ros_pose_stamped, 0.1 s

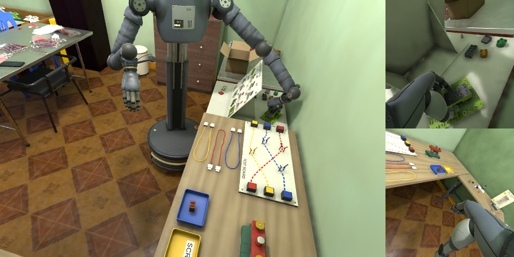R 497 -269 261, 0 0 -100, 100 0 0, 96, tips 15 -12 123, 21 106 124, 4 106 125, -13 107 122, -28 104 102. L 359 588 40, -4 26 -96, 79 60 13, 23, tips 16 -20 124, 16 -72 125, 7 -43 69, -10 -43 60, -22 -39 54. Base. Camera 1345 -195 845, -72 18 -67, 18 98 7
right_pose: {position: {x: 0.4969, y: -0.2688, z: 0.2611}, orientation: {x: 0.707, y: 0.707, z: 0.000, w: 0.000}}
right_gripper: {position: 0.0960}
right_thumb: {thumb_x: 0.0150, thumb_y: -0.0120, thumb_z: 0.1231}
right_index: {index_x: 0.0211, index_y: 0.1056, index_z: 0.1242}
right_middle: {middle_x: 0.0040, middle_y: 0.1063, middle_z: 0.1253}
right_ring: {ring_x: -0.0125, ring_y: 0.1067, ring_z: 0.1216}
right_little: {little_x: -0.0281, little_y: 0.1044, little_z: 0.1022}
left_pose: {position: {x: 0.3587, y: 0.5883, z: 0.0401}, orientation: {x: -0.436, y: -0.890, z: -0.110, w: 0.077}}
left_gripper: {position: 0.0229}
left_thumb: {thumb_x: 0.0159, thumb_y: -0.0198, thumb_z: 0.1242}
left_index: {index_x: 0.0162, index_y: -0.0721, index_z: 0.1251}
left_middle: {middle_x: 0.0066, middle_y: -0.0433, middle_z: 0.0687}
left_ring: {ring_x: -0.0099, ring_y: -0.0426, ring_z: 0.0596}
left_little: {little_x: -0.0218, little_y: -0.0395, little_z: 0.0539}
base: {forward: 0.0000, left: 0.0000, turn_left: 0.000}

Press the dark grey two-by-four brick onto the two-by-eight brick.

right_pose: {position: {x: 0.4969, y: -0.2687, z: 0.2608}, orientation: {x: 0.707, y: 0.707, z: 0.000, w: 0.000}}
left_pose: {position: {x: 0.3586, y: 0.5885, z: 0.0400}, orientation: {x: -0.436, y: -0.890, z: -0.110, w: 0.077}}
left_gripper: {position: 0.0232}
left_thumb: {thumb_x: 0.0155, thumb_y: -0.0195, thumb_z: 0.1242}
left_index: {index_x: 0.0156, index_y: -0.0728, index_z: 0.1251}
left_middle: {middle_x: 0.0066, middle_y: -0.0433, middle_z: 0.0737}
left_ring: {ring_x: -0.0099, ring_y: -0.0395, ring_z: 0.0630}
left_little: {little_x: -0.0218, little_y: -0.0395, little_z: 0.0559}
